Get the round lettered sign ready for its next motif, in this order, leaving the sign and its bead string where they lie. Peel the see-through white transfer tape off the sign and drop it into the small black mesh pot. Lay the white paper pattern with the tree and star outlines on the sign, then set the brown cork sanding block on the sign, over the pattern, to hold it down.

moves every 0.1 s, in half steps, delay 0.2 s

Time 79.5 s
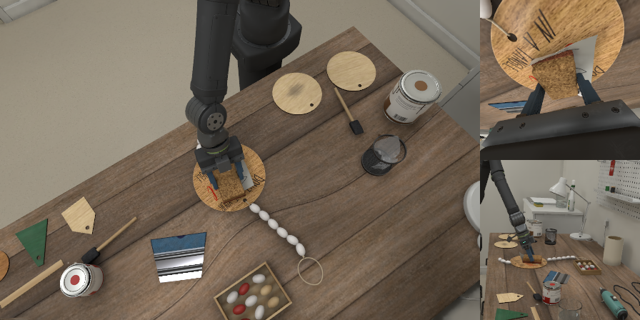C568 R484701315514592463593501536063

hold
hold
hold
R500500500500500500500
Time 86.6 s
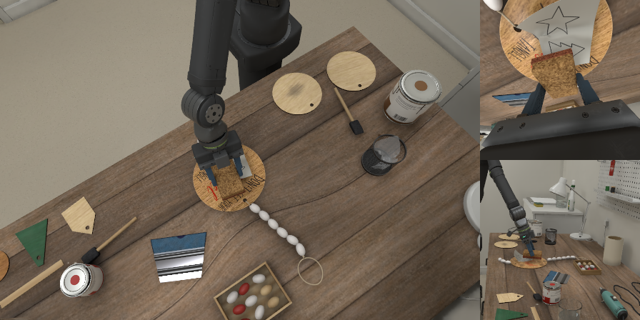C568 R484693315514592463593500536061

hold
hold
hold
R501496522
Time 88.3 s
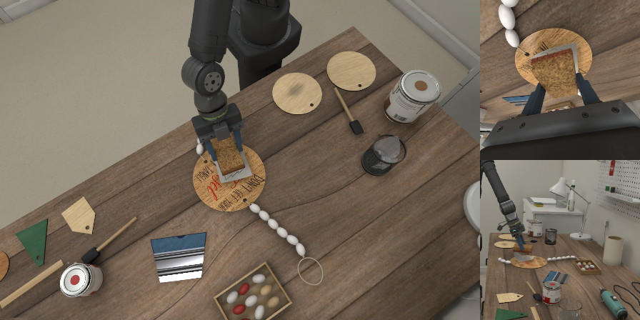C568 R484688330514592463593500536061

R500528500
R500524500
R500524500
R500522502
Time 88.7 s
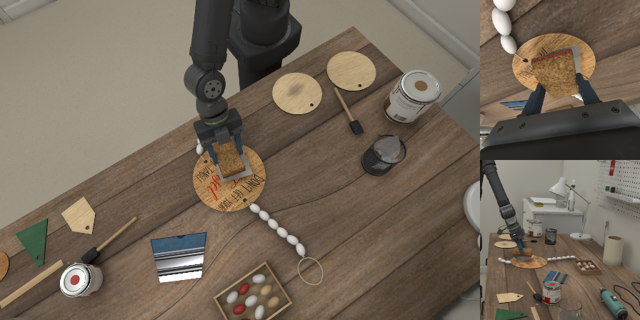C568 R484693330514592463593500536061

R500522500
R500518500
R500516500
R500514500
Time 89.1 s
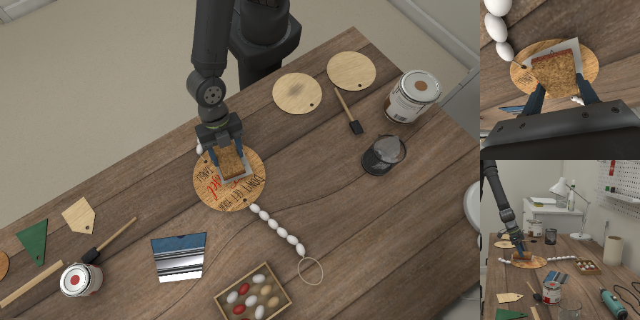C568 R484699330514592463593500536061

R500512500
R500508500
hold
hold
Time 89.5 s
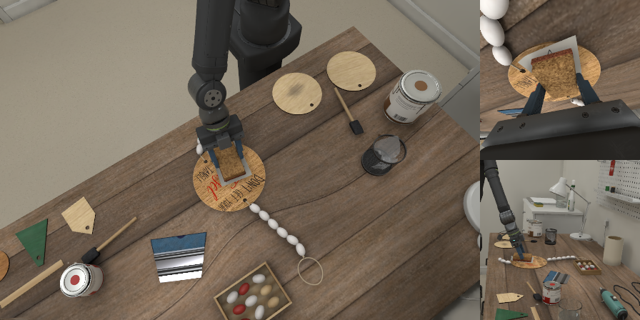C568 R484701330514592463593500536061

hold
hold
hold
hold
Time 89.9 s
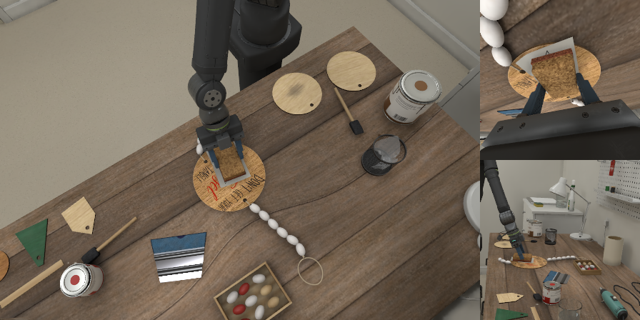C568 R484701330514592463593500536061

hold
hold
hold
hold
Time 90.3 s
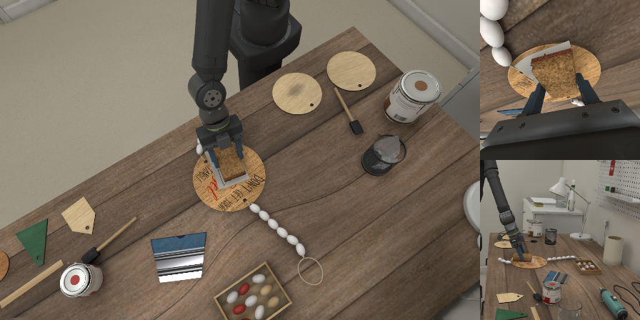C568 R484701330514592463593500536061

hold
hold
hold
hold
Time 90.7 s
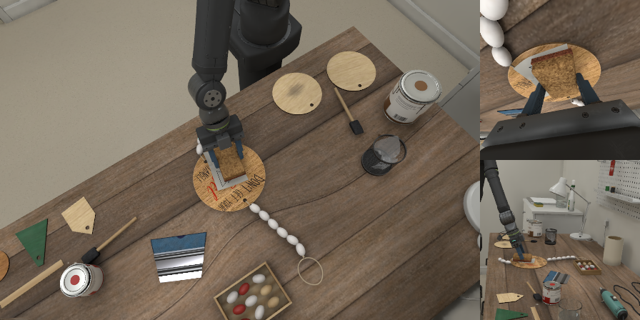C568 R484701330514592463593500536061

hold
R500500500500500500500
hold
hold
hold
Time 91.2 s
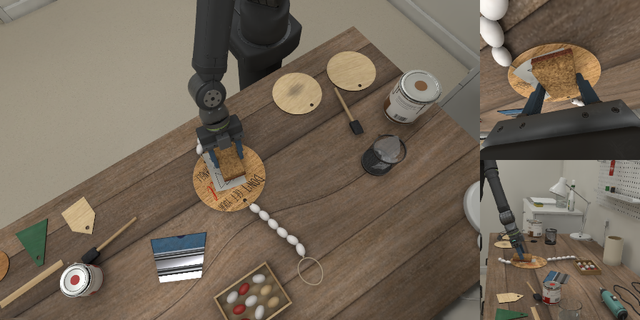C568 R484701330514592463593500536061

R500500500500500500527
hold
hold
hold
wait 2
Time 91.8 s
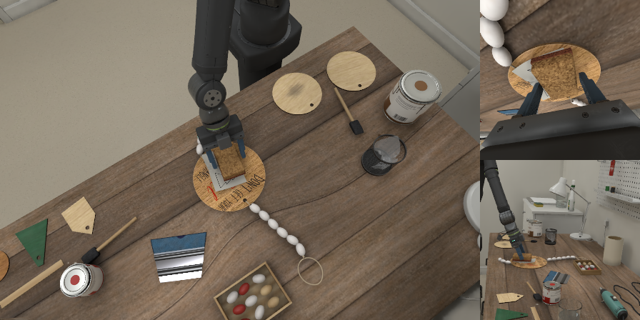C568 R484701330514592463593500536084

R500494500
R500476500
R500456500
R500440504
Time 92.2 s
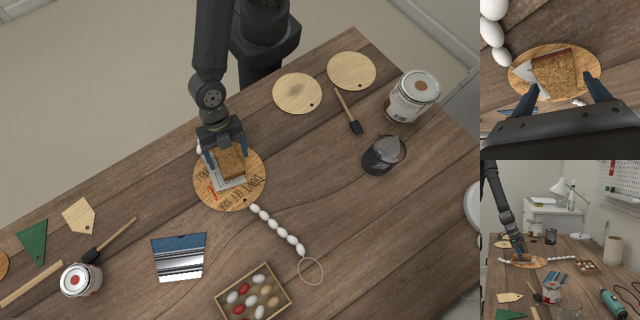C568 R484701330514592463593500536088

R502428510
R505418518
R507414524
R505424524
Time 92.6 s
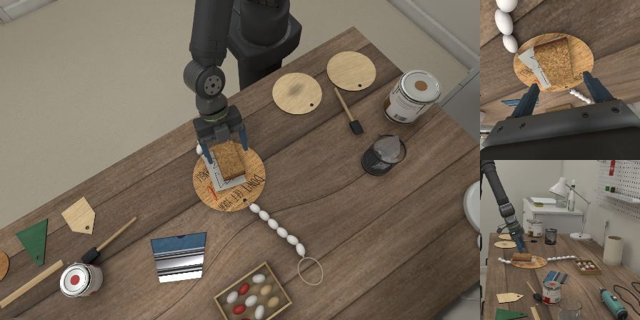C568 R484689331514592463593500536088

R505436520
R503454514
R504470510
R502484506
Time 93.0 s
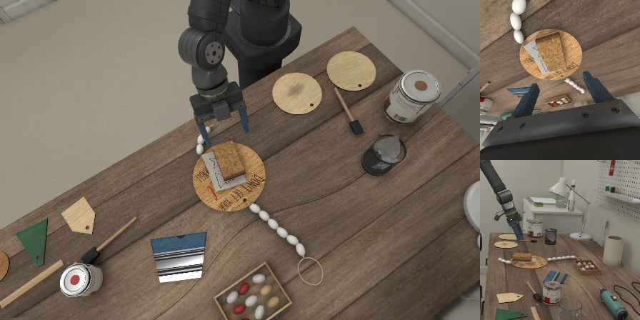C568 R485673336514592463593500536088

hold
hold
hold
hold
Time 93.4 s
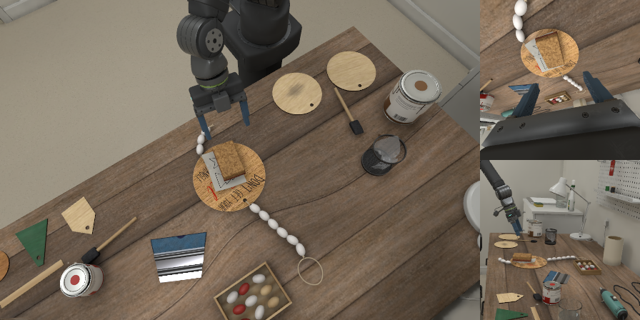C568 R486669337514592463593500536088

hold
hold
hold
hold
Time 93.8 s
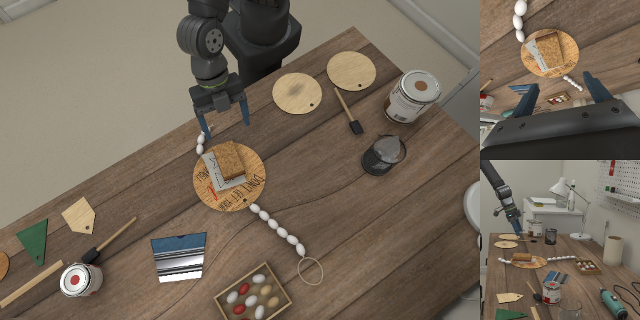C568 R486669337514592463593500536088

hold
hold
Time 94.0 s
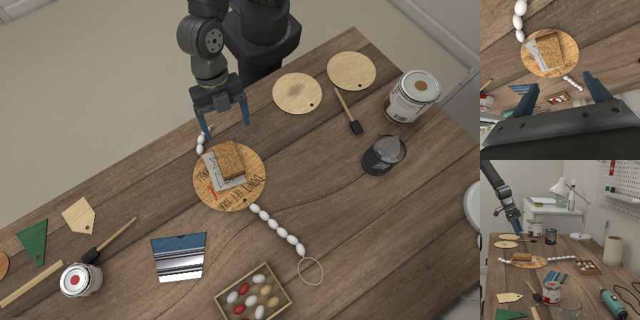C568 R486669337514592463593500536088

hold
hold
hold
hold
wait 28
done
